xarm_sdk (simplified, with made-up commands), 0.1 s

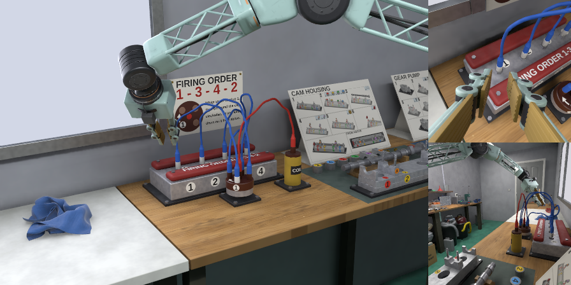R 766 -759 220, -43 -52 -73, -77 64 -1, 28. Camera 1348 615 653, -46 -84 -29, -87 48 -3
arm.set_servo_cartesian([766.0, -758.6, 220.2, -179.5, -42.8, -130.2])
arm.set_gripper_position(136)

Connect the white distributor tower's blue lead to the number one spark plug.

arm.set_servo_cartesian([767.5, -757.1, 222.9, -179.8, -42.6, -130.5])
arm.set_gripper_position(305)
